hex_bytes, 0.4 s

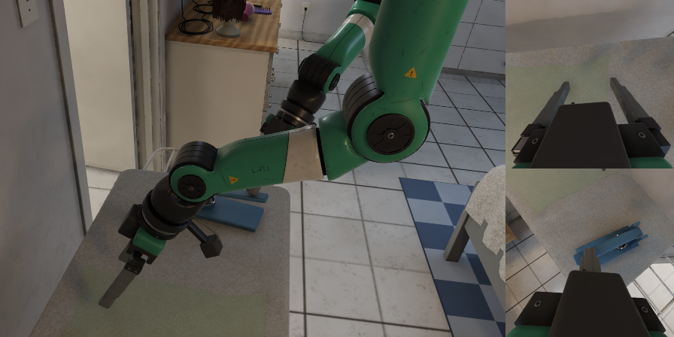R 50 512 696, -42 81 -40, -69 -1 72, 0. L -157 547 486, -48 88 4, 7 0 100, 80. Base. Camera 1471, 5 56 83, 100 -9 0

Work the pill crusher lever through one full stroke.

82980C7D4800800800FFF800800800800800800000800800800
